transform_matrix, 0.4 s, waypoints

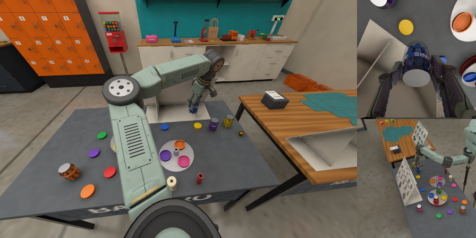R 782 -155 966, 21 18 -96, -65 76 -1, 54. Base. Camera 239 -9 1354, 73 -8 -68, -11 -99 0
matrix: -0.725 -0.655 0.213 0.782 -0.631 0.756 0.177 -0.155 -0.276 -0.006 -0.961 0.966; gripper: 0.054
base: 0.000 0.000 0.000

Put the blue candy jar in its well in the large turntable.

matrix: -0.482 -0.865 0.139 0.772 -0.831 0.502 0.239 -0.050 -0.276 0.000 -0.961 0.952; gripper: 0.045
base: 0.000 -0.001 0.000
